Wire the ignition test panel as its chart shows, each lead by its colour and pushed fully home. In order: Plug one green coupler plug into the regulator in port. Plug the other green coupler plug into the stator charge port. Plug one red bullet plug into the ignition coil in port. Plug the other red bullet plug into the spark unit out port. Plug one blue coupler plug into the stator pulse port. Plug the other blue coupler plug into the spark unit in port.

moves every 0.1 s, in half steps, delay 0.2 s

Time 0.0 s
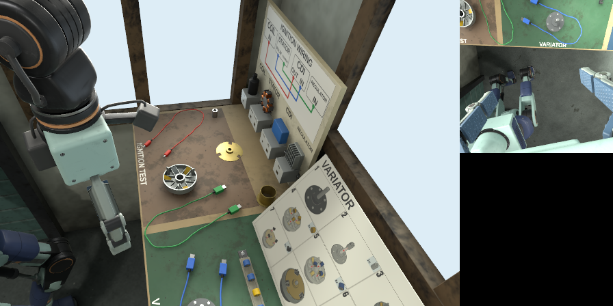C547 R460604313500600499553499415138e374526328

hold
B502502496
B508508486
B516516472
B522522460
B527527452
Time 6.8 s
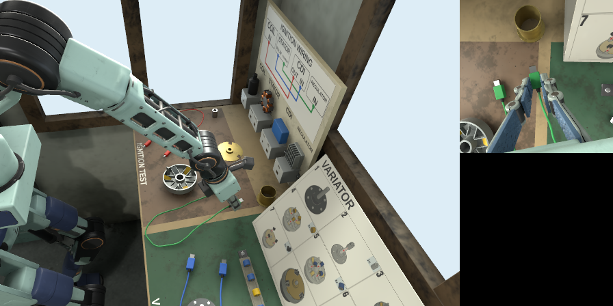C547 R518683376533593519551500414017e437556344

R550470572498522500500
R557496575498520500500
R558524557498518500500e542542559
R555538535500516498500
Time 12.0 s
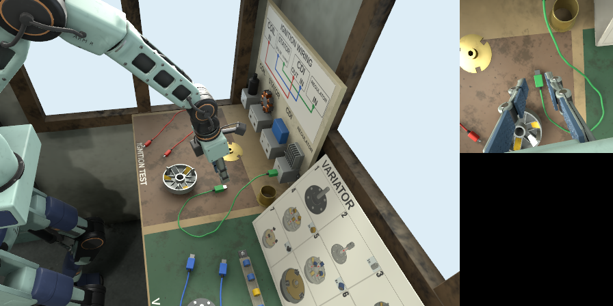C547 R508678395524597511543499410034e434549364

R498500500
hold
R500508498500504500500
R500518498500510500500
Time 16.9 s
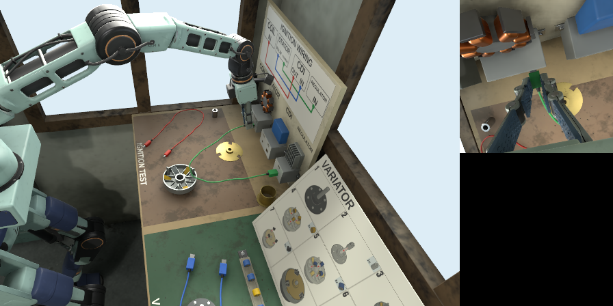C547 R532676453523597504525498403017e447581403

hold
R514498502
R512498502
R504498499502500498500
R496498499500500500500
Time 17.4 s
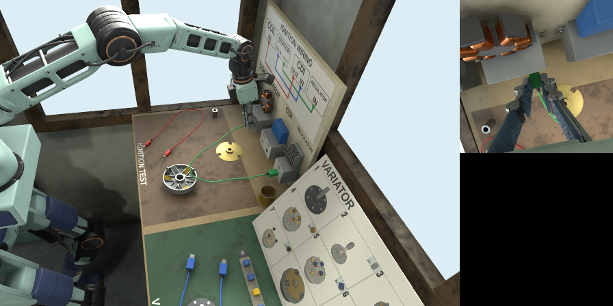C547 R533676453524597505525499403017e447582403

R495498497
hold
hold
R495498497500502500517
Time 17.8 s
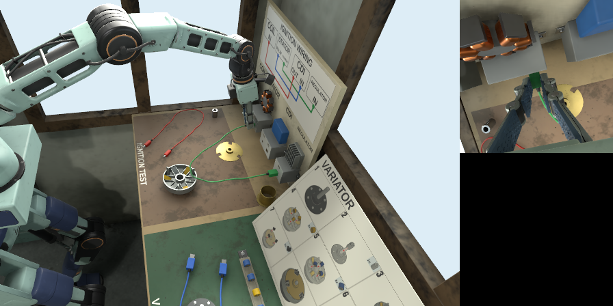C547 R533676453524597505525499403017e447581403

hold
hold
R500498500
hold
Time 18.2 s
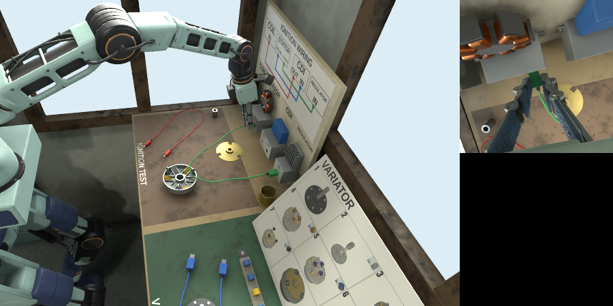C547 R532676453524597505524499403024e447580403

hold
R496496501
R486478498500506500500
R475460493500514500500
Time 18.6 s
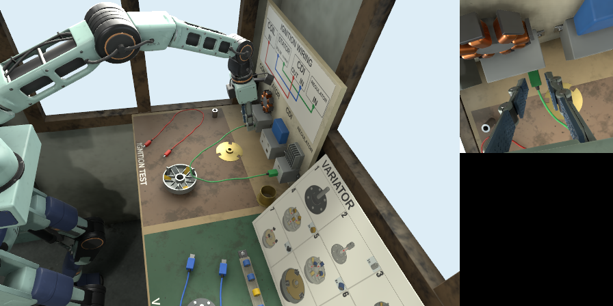C547 R532675453524597505524499403034e447580403

R462460489500524498500
R456472488500532498500
R456484488500536500500
R460492487500536500500
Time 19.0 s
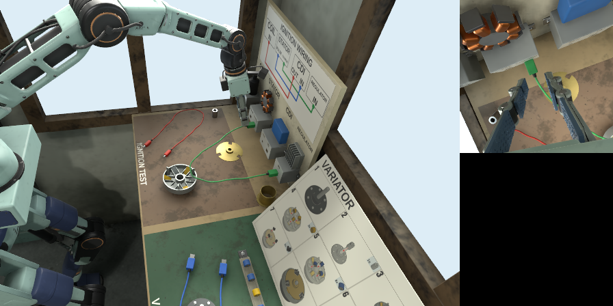C547 R526668451526597502511499401034e442571403

R462500487498536498500
R462502489498536498500
R462504489498536498500
R464504487500536498500
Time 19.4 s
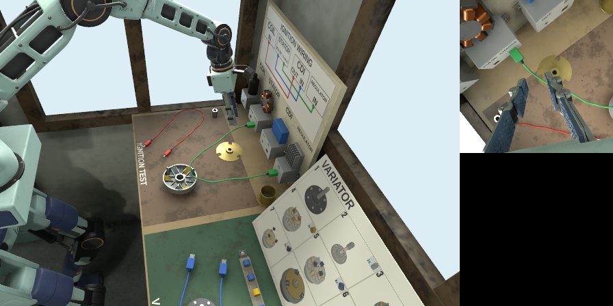C547 R517667448527596495483499401034e434563405

R464504489500536500500e482490513
R462504489498536500500e484492512
R464504489498536498500
R462504489498536498500
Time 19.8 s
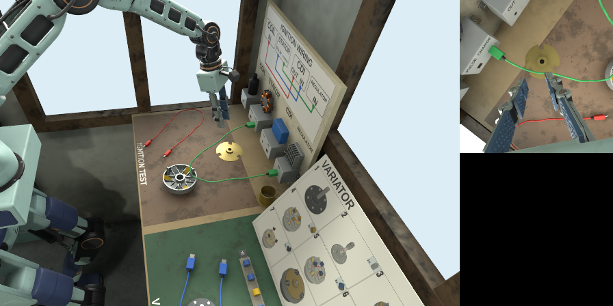C547 R509668446525596488457500410034e429560409

R462502487498536498500
R462504489498536500500
R464502489498536500500
R464504487498536500500
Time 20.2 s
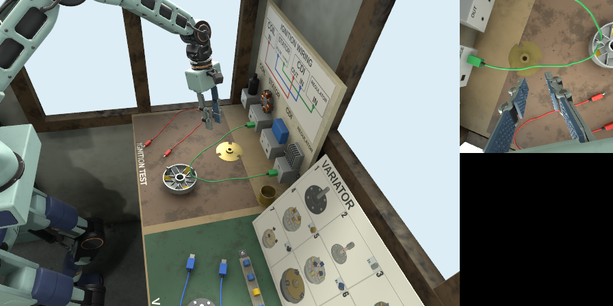C547 R501668443523595480434500425034e424558413

R462504489498536498500
R462502489498536498500
R462502489496534501500
R464504487496534501500
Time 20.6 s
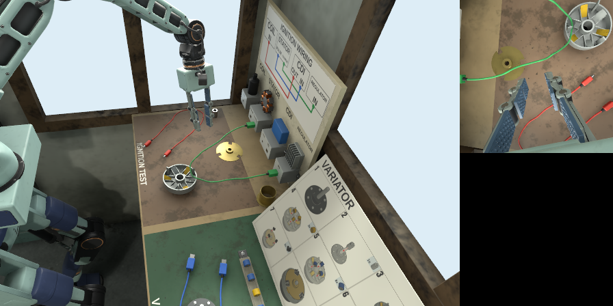C547 R493669441517595474416500446034e420557416

R462506491498536500500
R462504489498536500500
R462504489498536500500
R466504489498536498500
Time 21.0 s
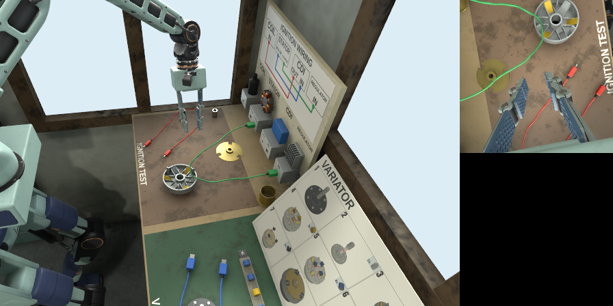C547 R484670438509595469404500471034e417557418

R466506491496536501500
R466508491496534501500
R470510490498536500500
R473512492498536500500
